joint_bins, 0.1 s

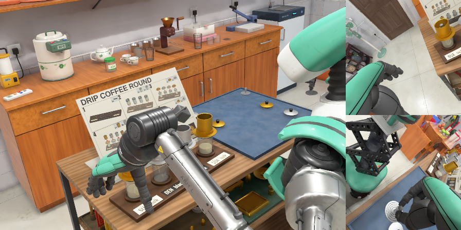R joints 92 108 -73 91 129 -110 -101, 279 -524 152, 0 0 -100, -8 100 0, 0, tips 15 36 124, 16 59 126, 7 44 67, -10 41 60, -21 40 54. L joints 114 114 -69 124 98 -85 11, 349 447 243, 0 0 -100, -100 1 0, 96, tips 15 12 123, 21 -106 124, 4 -106 125, -13 -107 122, -28 -104 102. Torso joints 200. Base. Camera -84 818 685, 56 -70 -43, -80 -60 -7

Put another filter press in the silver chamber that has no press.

130 126 135 137 132 133 148 0 128 128 128 128 128 128 128 128 128 128 128 128 128 128 128 128 128 128 128 128 128 128 255 128 128 128 128 128 128 128 128 128 128 128 128 128 128 128 128 128 128 128
